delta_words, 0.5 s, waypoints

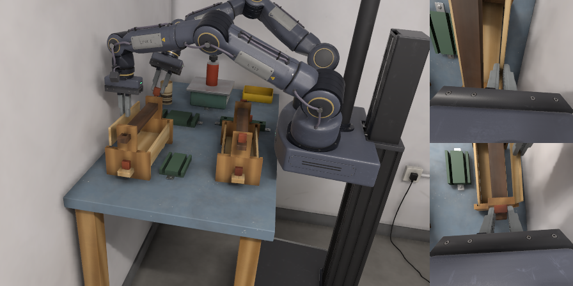R -172 449 1274, -26 85 -46, -96 -21 16, 23. L -261 488 1131, 1 100 -2, -99 1 17, 7. Base. Camera 647, 3 46 89, 100 -7 0

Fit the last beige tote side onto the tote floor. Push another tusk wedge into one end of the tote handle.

R right 3 down 4 near 1 tipright 2 close 23 L down 27 near 1 tipaway 1 close 7
